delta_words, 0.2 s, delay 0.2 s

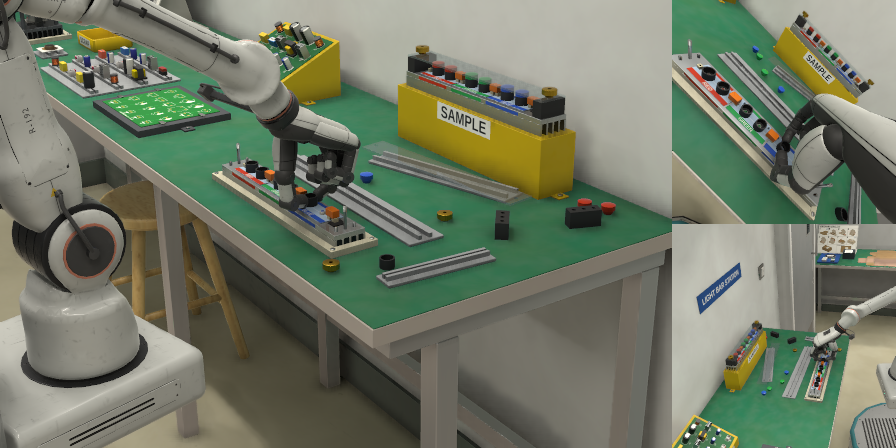R -54 656 1603, 2 100 2, 69 -3 73, 7, tips 25 45 155, 26 84 156, 9 64 89, -15 61 79, -31 59 72. Base. Camera 688, -1 39 92, 100 3 0

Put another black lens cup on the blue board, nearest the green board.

R down 3 away 1 tipaway 0 close 7t501506498i501494497m500500500r500500500l501499501 B500500500
